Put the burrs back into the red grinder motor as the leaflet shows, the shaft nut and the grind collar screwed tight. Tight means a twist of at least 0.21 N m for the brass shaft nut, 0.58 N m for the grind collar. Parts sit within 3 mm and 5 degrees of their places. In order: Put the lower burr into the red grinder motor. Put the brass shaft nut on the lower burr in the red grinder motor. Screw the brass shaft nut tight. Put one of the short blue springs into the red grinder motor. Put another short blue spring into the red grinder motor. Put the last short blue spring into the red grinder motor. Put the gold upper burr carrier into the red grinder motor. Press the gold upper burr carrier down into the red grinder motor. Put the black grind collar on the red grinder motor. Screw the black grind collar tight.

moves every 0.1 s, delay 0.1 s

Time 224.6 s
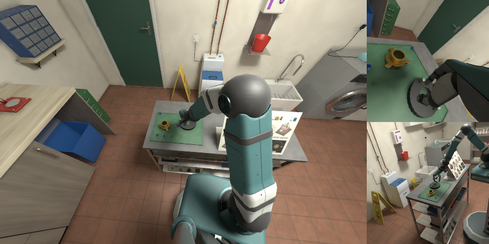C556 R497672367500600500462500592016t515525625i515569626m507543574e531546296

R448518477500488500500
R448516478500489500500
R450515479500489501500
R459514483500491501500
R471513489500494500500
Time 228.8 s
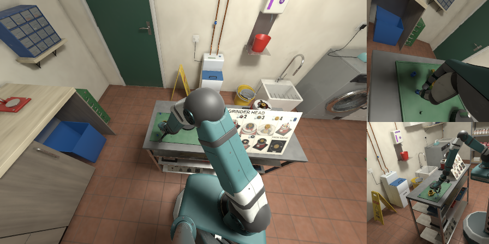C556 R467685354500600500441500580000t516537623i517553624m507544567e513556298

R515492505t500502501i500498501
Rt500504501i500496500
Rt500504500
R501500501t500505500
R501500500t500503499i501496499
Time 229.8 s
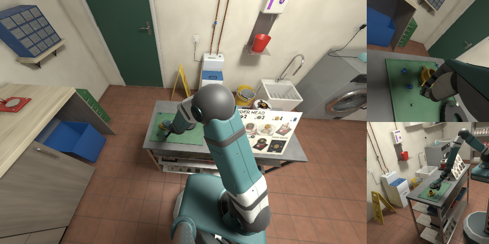C556 R473682356494600506446492584000t515539624i517551625m507544572e516554298

R500509499507502508500
R500512499507502507500
R500515499506502506500
R499516499t500503499
R498515499501500502500
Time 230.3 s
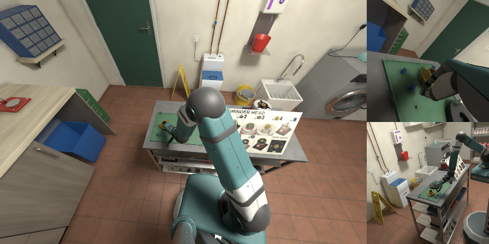C556 R472688356482597518451475584000t515540624i517551625m507544569e513560303

R496511499
R495505498500499500500
R494501498500498500500i501496499
R494500498
R494500498500498500500
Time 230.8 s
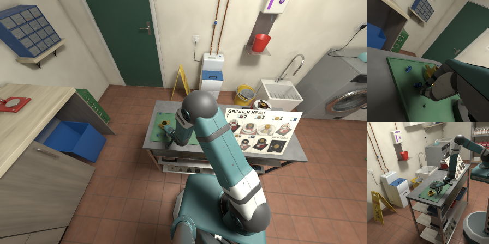C556 R470692355481596519451474583000t515540624i517551625m507544569e510564305

R494500498
Ri500497499
hold
hold
R500498500499500499500t500502498i500498499
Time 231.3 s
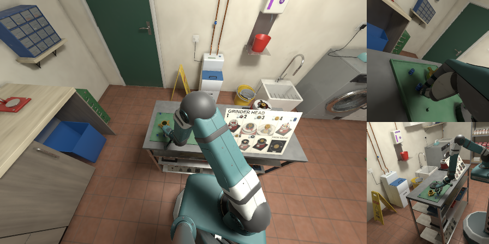C556 R468692355481596519449474582000t515540624i517551625m507544569e509564304

R500496500498499497500t500497499i500504500m500500502
R500495500497499497500t500491500i499511501m500500505
R500496500497499497500t500489500i499514500
R499496501497499497500m499500503
R499496501497499496500i499505500
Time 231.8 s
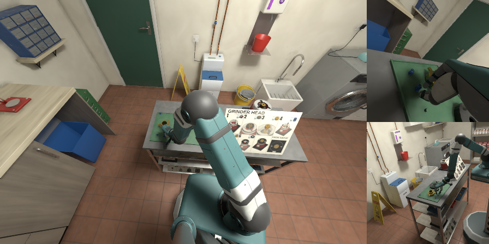C556 R468691355484598515448478582004t515532624i516560626m507544573e510562303

R499496501497499497500t500499500m500500501
R499497500497499497500t500500501
R499498500497499497500
R499498500497499497500
R498498500497499497500t500501500
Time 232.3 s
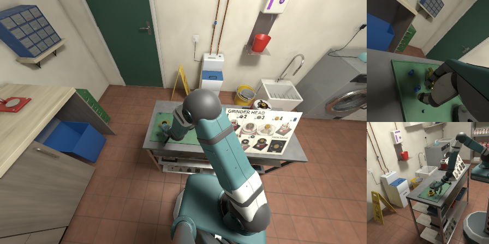C556 R468689355490599510445486582011t515528624i515566626m506544574e511560301

R498498500497498497500
R498498500497498496500
R498498500497499497500
R498498501497499497500
R498498500497499497500
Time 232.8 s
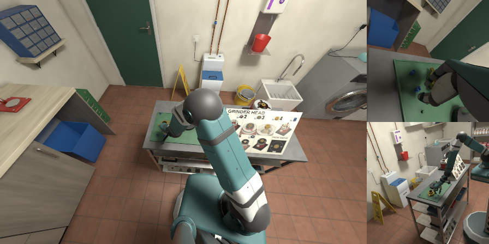C556 R467689355495600505442494582010t515529624i515566626m506544574e511558300

R499498500497498497500
R499498500498499497500
R499499500498499498500
hold
hold
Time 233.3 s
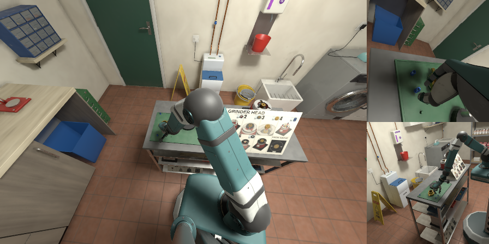C556 R466688355500600500441500580010t515529624i515566626m506544574e511558300

hold
R498504498
R495508496500499500500
R495510497
R498509499
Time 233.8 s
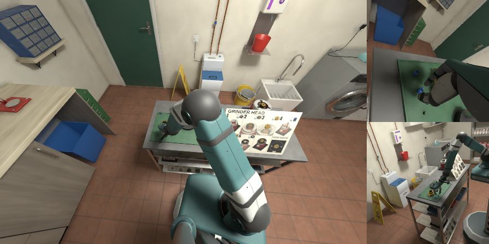C556 R465690353500600500440501580010t515529624i515566626m506544574e510559300

hold
R500502499
hold
R500500500
hold
hold
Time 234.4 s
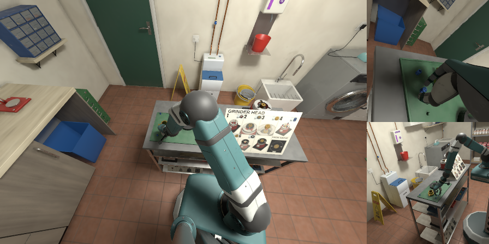C556 R465692353500600500440500580010t515529624i515566626m506544574e509561301

Rt500505500i500494500
hold
Rt500505500i501494500
Rt500505500i501494500
Rt500504500i501494500
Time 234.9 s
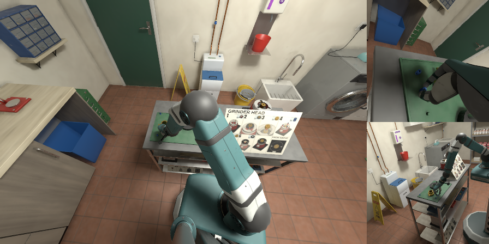C556 R465692353500600500440500580002t515534625i516560626m506544574e509561301

Rt500502499i500497499
Rt501505498i501493497m500500498
Rt501507498i501492497m500500497
Rt501508498m500500497
Ri501492498m500500497
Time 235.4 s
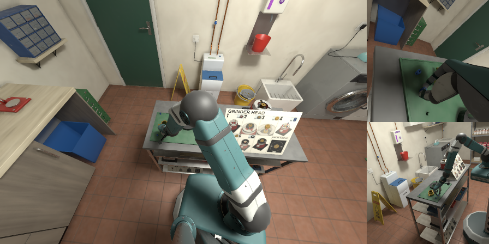C556 R465692353500600500440500580001t515535624i516557626m506544572e509561301

Rm500500497
Rm500500497
hold
R500499500m500500497
R500496500
R500493500
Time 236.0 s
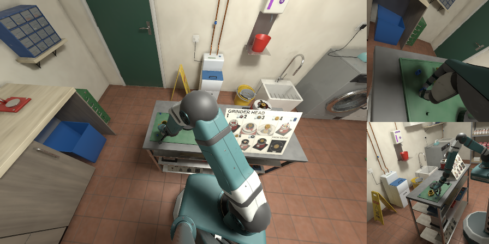C556 R465692353500600500440500580001t515535624i516557626m507544568e509561301

R500491499m500500498
R501489500
R502484500
R511480503500502500500
R525478508500505500500
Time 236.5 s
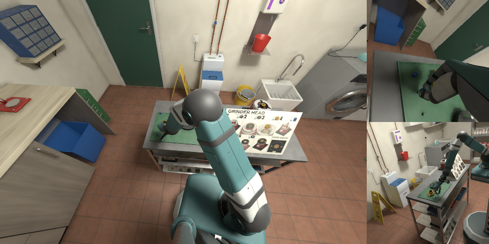C556 R465687353500600500440500580001t515535625i516557626m507544565e511557298

R538479514500508500500
R546481520500511500500
R550483524500512500500
R551485526500512500500
R552485527500512499500
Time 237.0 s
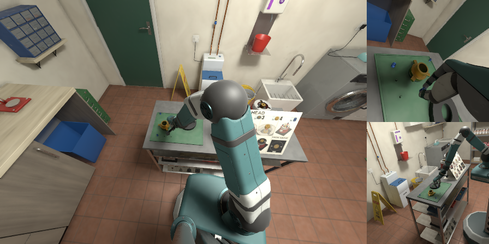C556 R483676361500600500452500588001t515535625i516557626m507544565e523549296

R552486528500512499500
R552486529500512500500
R552486528500512500500
R553486527500512500500
R554486526500512499500
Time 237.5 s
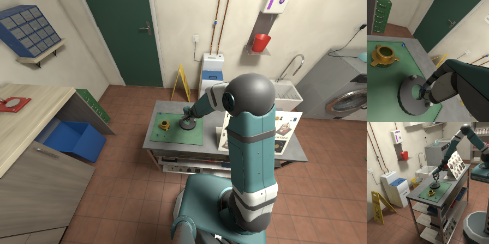C556 R508669375500600500472500596001t515535625i516557626m507544565e535546297

R554486525500511499500
R554486524500511499500
R555487523501511500500
R556488522501511500500
R557489520500511500500
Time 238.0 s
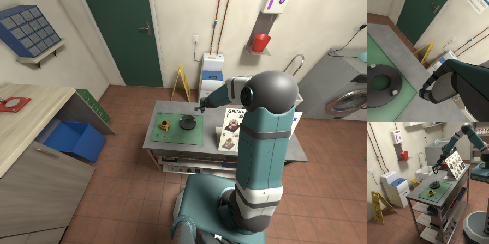C556 R534662387500600500492500600001t515535625i516557626m507544565e545546298

R557489518500511500500
R557490517500510499500
R558491515500510499500
R558493514500510500500
R559494512500510500500
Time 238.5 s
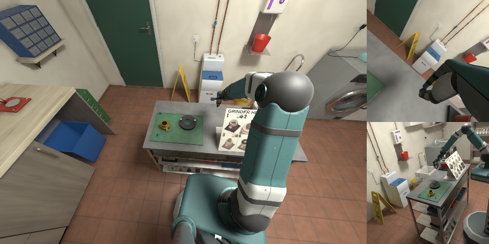C556 R562657397500600500511500599001t515535625i516557626m507544565e555547301

R559495511501510499500
R559496509501510499500
R560498508500510500500
R560499507500509500500
R560499507500509499500
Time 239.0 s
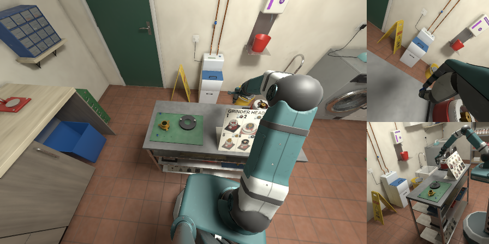C556 R591655403500600500529500596001t515535625i516557626m507544565e566552304

R559499507501509499500
R559499507501509500500
R559498507500508500500
R558497507500507499500
R556497507500507499500
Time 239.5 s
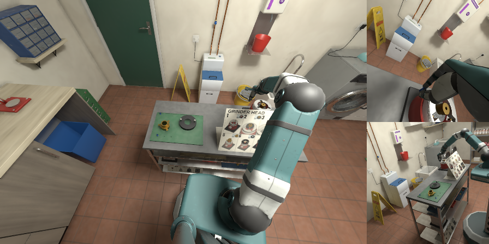C556 R620654407499600500543501590001t515535625i516557626m507544565e578561308

R549500506501506500500
R537505504501505500500
R522506502
R509504500
hold
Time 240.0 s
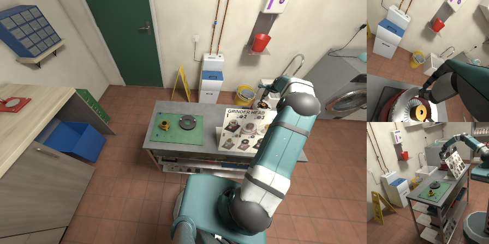C556 R641655410499600500552501586001t515535625i516557626m507544565e587572312

R501500499
R501499500500500500500
hold
hold
R500505500
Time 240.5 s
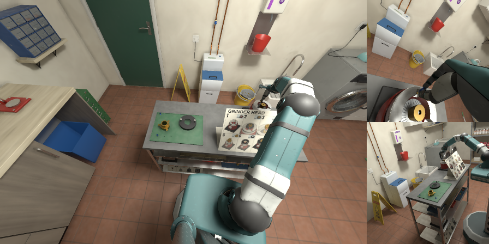C556 R642655410500600500552500586001t515535625i516557626m507544565e588573312

R500509501
R500511501
R500508501
R500505500
hold
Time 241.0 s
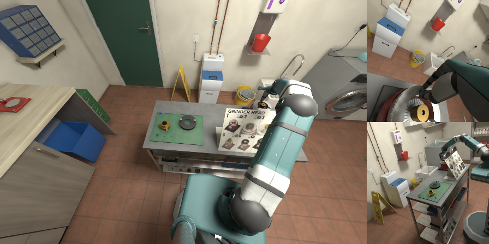C556 R642659410500600500552500586001t515535625i516557626m507544565e588574313

hold
Rt500504499i501496499
Rt500499500i500499500
Rt500498500i500502500
Rt500496500i499504500
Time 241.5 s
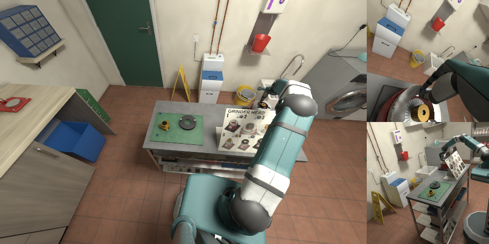C556 R642659410500600500552500586002t515533625i516558626m507544565e588574313

Rt500494499i499509499m500500502
Rt500495500i499509499m500501504
Rt500499500i499506499m500500504
Ri500501500m500500504
Ri500498500
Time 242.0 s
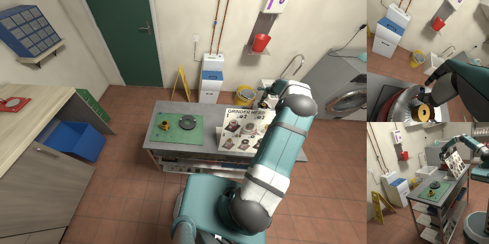C556 R642659410500600500552500586012t515529624i515567625m507544569e588575313

Rm499500502
Rm499500502
Rm500500502
Rm500500502
R495496500m500500502
R487491499500498500500
R473490499500496500500
R458498499500494500500m500500501
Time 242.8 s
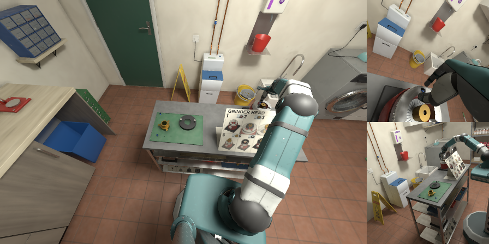C556 R640658410500600500551500586010t515529624i515565625m506544573e587573312

R448505500500493500500
R445509500500492500500
R444510500500492500500
R444510499500492500500
R443509499499492501500
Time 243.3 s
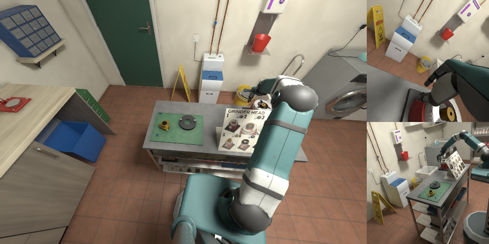C556 R616659409501600500540499592010t515529624i515565625m506544574e577563311

R443508499499491501500
R443507500500491500500
R443507500500491500500
R443506499500491500500
R443506499500491500500
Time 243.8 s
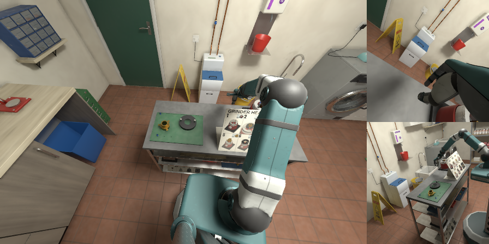C556 R588664409500600500525500597010t515529624i515565625m506544574e566559311

R442506499500490500500
R442507499499490500500
R443506499500490501500
R443507499500491501500
R442507499500490501500
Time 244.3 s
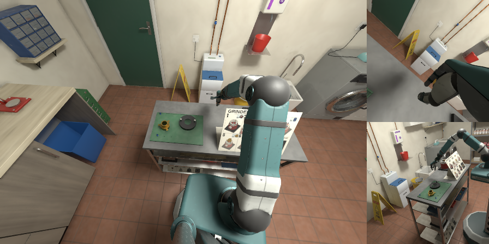C556 R559667408501600500508500600010t515529624i515565625m506544574e555558311

R442508499500490500500
R442509499500490500500
R443509499500490500500
R443509498500490500500
R443509498500491501500
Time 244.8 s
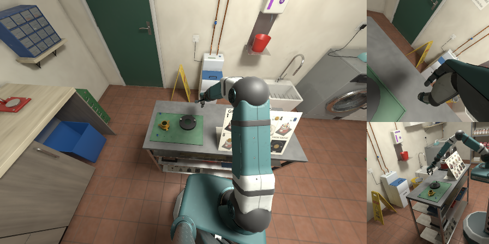C556 R531671407500600500490500600010t515529624i515565625m506544574e543560313

R443510498500491501500
R443510499500491500500
R443510498500490500500
R443509498500491500500
R443508498500491500500
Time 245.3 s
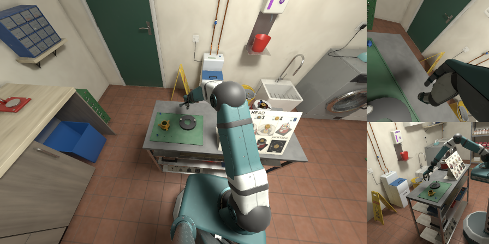C556 R503676407500600500474500596010t515529624i515565625m506544574e531566316

R443508498500491500500
R443507498501491501500
R443505498501492501500
R444505498500492501500
R446505498500492500500
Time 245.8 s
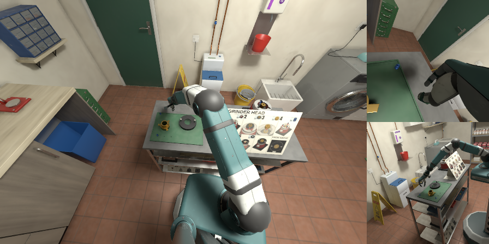C556 R474680406500600500459500591010t515529624i515565625m506544574e519574317

R454508498500493500500
R466510498501495501500
R480509499
R491504499
hold
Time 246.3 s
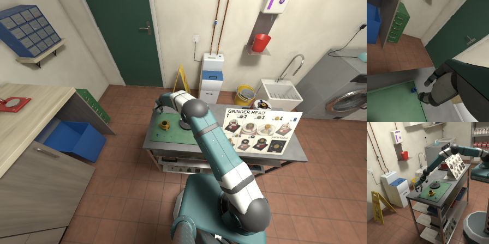C556 R454684405500600500450500586010t515529624i515565625m506544574e509585317

R500500499500500500500
hold
hold
R498507499
R497513497500499500500
R497515497
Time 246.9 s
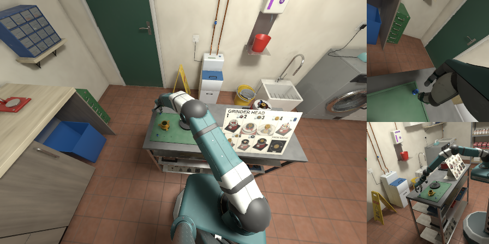C556 R453685405500600500450500586010t515529624i515565625m506544574e509586318

R498512499
R499510500
R499509499
R500505499
hold
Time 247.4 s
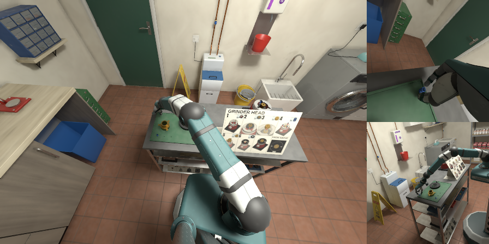C556 R452691404500600500449500586010t515529624i515565625m506544574e508590318

hold
R500500500
Rt500505500i500496500
hold
Rt500505500i501495500
